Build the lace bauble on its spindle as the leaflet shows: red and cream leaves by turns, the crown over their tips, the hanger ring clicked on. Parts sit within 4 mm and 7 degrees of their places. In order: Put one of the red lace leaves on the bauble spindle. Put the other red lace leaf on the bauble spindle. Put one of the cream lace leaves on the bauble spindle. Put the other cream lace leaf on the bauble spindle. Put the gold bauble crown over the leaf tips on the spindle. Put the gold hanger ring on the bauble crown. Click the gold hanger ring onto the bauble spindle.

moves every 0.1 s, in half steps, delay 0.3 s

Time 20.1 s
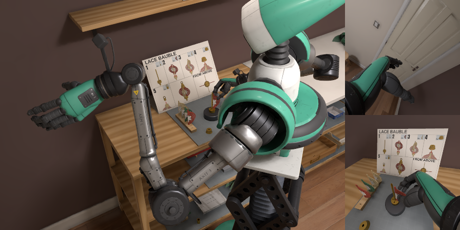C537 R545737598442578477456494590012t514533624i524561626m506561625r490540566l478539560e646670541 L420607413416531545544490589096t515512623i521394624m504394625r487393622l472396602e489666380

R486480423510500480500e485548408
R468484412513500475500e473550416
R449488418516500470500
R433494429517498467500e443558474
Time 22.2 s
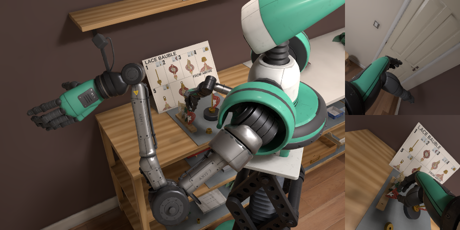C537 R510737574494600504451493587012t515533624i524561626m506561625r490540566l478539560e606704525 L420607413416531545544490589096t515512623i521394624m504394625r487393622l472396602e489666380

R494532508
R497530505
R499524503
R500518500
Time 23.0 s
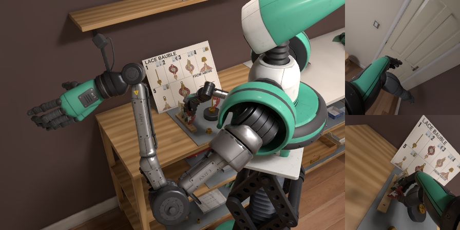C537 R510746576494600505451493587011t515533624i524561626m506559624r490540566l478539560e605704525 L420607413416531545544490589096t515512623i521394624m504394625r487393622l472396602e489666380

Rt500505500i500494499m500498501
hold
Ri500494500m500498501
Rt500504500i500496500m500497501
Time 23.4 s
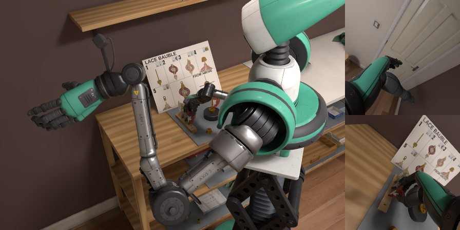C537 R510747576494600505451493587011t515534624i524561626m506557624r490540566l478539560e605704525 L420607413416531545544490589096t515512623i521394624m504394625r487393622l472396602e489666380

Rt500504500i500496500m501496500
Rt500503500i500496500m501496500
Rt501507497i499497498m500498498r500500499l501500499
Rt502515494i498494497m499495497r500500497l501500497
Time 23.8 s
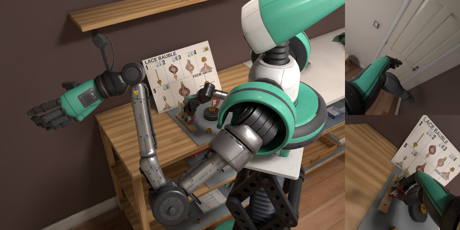C537 R509747576494600505451493587001t515538624i524554625m506554625r490540566l478539560e605704525 L420607413416531545544490589096t515512623i521394624m504394625r487393622l472396602e489666380

Rt503522491i497491496m499492495
Rt503520491r500500497
Rt503519492i498490496m499491495r500500497l501500497
R500496500
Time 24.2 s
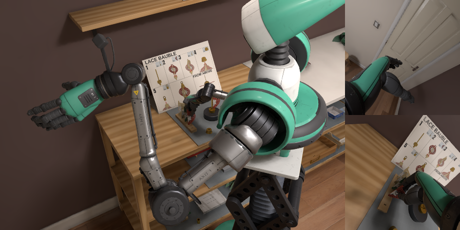C537 R509747576494600504451493587000t515540624i524553625m506553625r490540564l479539558e605704525 L420607413416531545544490589096t515512623i521394624m504394625r487393622l472396602e489666380

R501490502r500500497
R501480502i497490496r500501497l500500498
R503468501
R505462503500496500500e509494514
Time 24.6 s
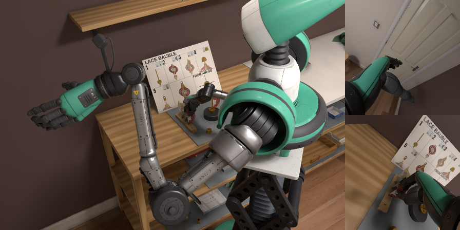C537 R509747576494600504451493587000t515541624i524552625m506553625r490540561l479539555e605704525 L420607413416531545544490589096t515512623i521394624m504394625r487393622l472396602e489666380

R508460504500490500500r500501498l500501498e516492522
R510468505500482500500
R511482507500472500500
R508490506500466500500r500501499l500501499
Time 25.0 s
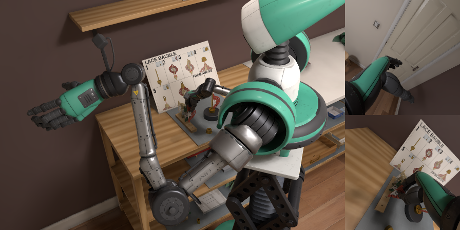C537 R510740577494600504449493586000t515541624i524553625m506553625r490541559l479539553e606703526 L420607413416531545544490589096t515512623i521394624m504394625r487393622l472396602e489666380

R508496506500464500500
R506496505500462500500
R506496505500462500500t502519492r499501499l500501499
R506498505500462500500
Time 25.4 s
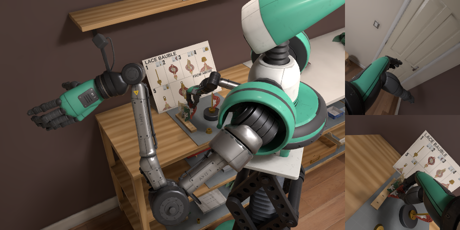C537 R512736578493600503432493573000t515541624i524553625m506553625r490542557l478540551e612700533 L420607413416531545544490589096t515512623i521394624m504394625r487393622l472396602e489666380

R508498506500462500500
R508496506500462500500
R508496506500462500500
R506498506500462500500
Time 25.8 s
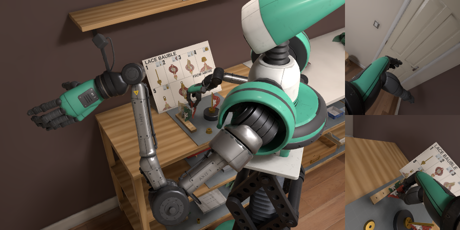C537 R513736579493600501414493551000t515541624i524552625m506553625r490543556l478542551e619694543 L420607413416531545544490589096t515512623i521394624m504394625r487393622l472396602e489666380

R506498506500462500500
R506496505500462500500
R508496504500462500500
R508498504498462501500
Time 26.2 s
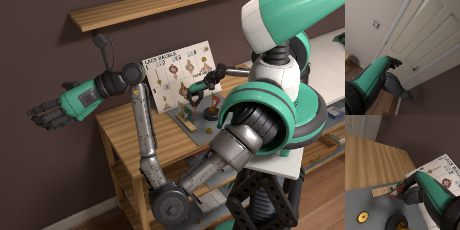C537 R515735580493600500403493524000t514541624i524552625m506553625r490543556l478542550e623684554 L420607413416531545544490589096t515512623i521394624m504394625r487393622l472396602e489666380

R508498504498462501500
R506496505500462500500
R506496506500462500500
R506498506500462500500
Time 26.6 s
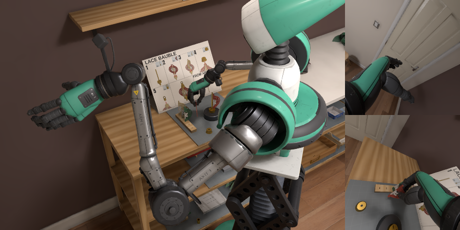C537 R517734581493600498400493495000t514541624i524552625m506553625r490543556l478542550e624675563 L420607413416531545544490589096t515512623i521394624m504394625r487393622l472396602e489666380

R508498504500462500500
R508496504500462500500
R506496505500462500500
R506498505500460500500
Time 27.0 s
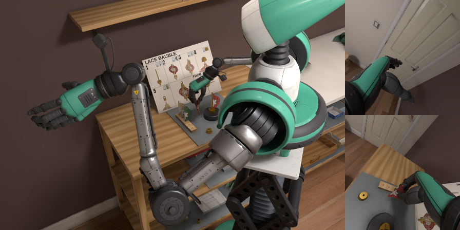C537 R518734582494600496406493467000t514541624i524552625m506553625r490543556l478542550e620672568 L420607413416531545544490589096t515512623i521394624m504394625r487393622l472396602e489666380

R506498506500462500500
R508496506502462499500
R508496506502462499500
R506498506500462500500
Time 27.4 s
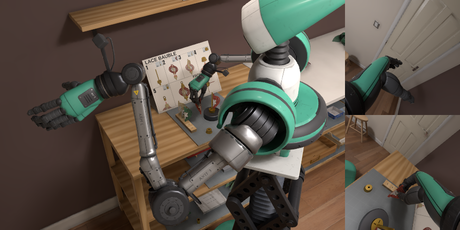C537 R520733583495600494420493441000t514541624i524552625m506553625r490543556l478542550e615672571 L420607413416531545544490589096t515512623i521394624m504394625r487393622l472396602e489666380

R506498505500462500500
R508498504500462500500
R508498504500462500500
R506496505500462500500
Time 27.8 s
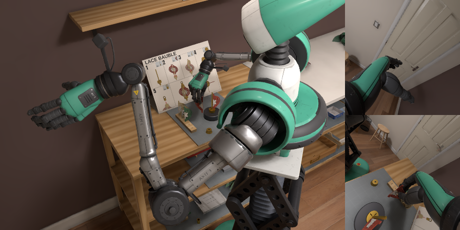C537 R521733584496600494440493420000t514541624i524552625m506553625r490543556l478542550e608672573 L420607413416531545544490589096t515512623i521394624m504394625r487393622l472396602e489666380

R506496505501462497500
R506498506501462497500
R506498506500462500500
R508496504500464500500
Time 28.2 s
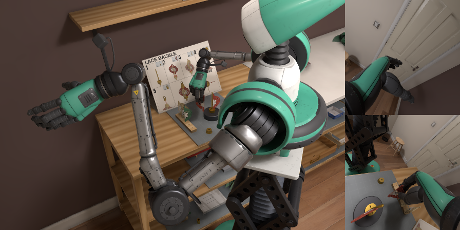C537 R523732585498600493465493407000t514541624i524552625m506553625r490543556l478542550e601673574 L420607413416531545544490589096t515512623i521394624m504394625r487393622l472396602e489666380

R508496504502464499500
R508498504502462499500
R506498505500462500500
R506496505500462500500e471484509
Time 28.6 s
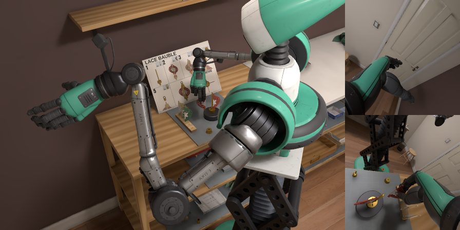C537 R524732586500600493493493400000t514541624i524552625m506553625r490543556l478542550e594673575 L420607413416531545544490589096t515512623i521394624m504394625r487393622l472396602e489666380

R506496505500462500500e478472516
R508498504500464500500e480472515
R508500504500466500500e482480510
R506500505500474500500
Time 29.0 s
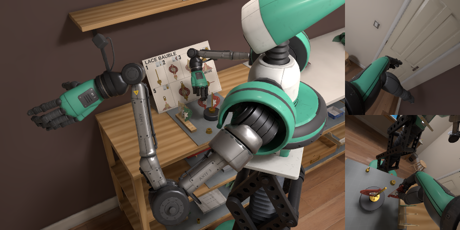C537 R526731587501600493522493403000t514541624i524552625m506553625r490543556l478542550e588671576 L420607413416531544544490589096t515512623i521394624m504394625r487393622l472396602e489666380

hold
R502500499t503518492i497489495m499492496
R502498499502500499500
hold
